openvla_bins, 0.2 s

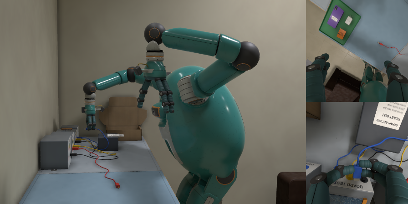R -355 159 1971, -1 99 10, 40 10 -91, 8, tips 0 -13 128, 12 11 129, -12 14 130. L 3 14 1152, -2 99 11, -63 -9 77, 126, tips 0 75 145, 12 -74 147, -12 -74 147. Base. Camera 1224, 1 -99 -10

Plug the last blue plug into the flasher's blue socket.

120 128 163 129 152 131 0 128 128 128 128 128 128 128 128 128 128 128 128 128 128 128 255 128 128 128 128 128 128 128 128 128 128 128 128
